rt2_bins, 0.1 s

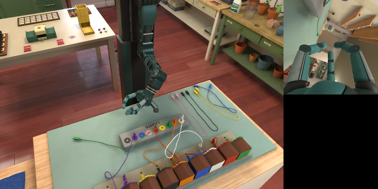R 388 -247 955, 33 -94 -6, -7 -9 99, 24, tips 0 -20 152, 17 10 153, -18 10 153. Base. Camera 1028 -444 1708, -66 28 -70, 39 92 0

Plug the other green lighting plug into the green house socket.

0 128 114 126 139 109 117 215 128 128 128 128 128 128 128 128 128 128 128 128
